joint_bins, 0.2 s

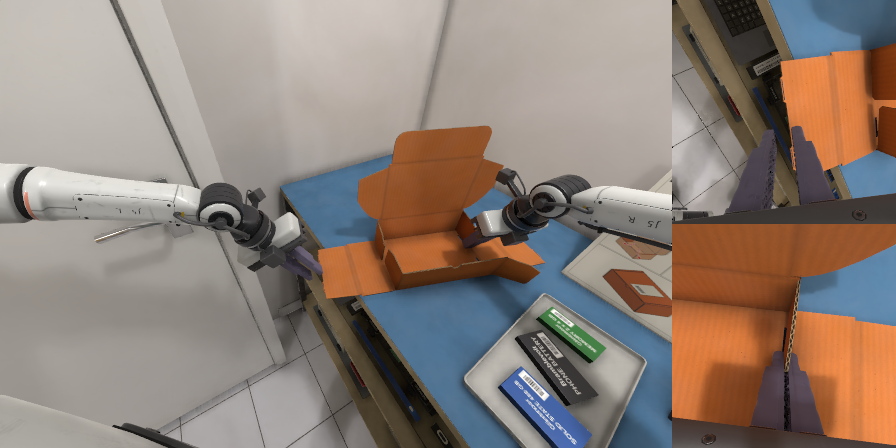R joints 96 30 -118 68 -82 43 13, 676 -191 869, 42 19 -89, 41 -91 0, 2. L joints 99 61 -117 117 -96 40 85, 468 172 876, 30 -42 -86, 39 -76 51, 18. Torso joints 356. Base. Camera 147 24 1333, 72 21 -66, 28 -96 0

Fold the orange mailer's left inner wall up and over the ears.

128 128 128 128 128 128 128 0 111 160 128 124 172 111 56 36 128 128 128 128
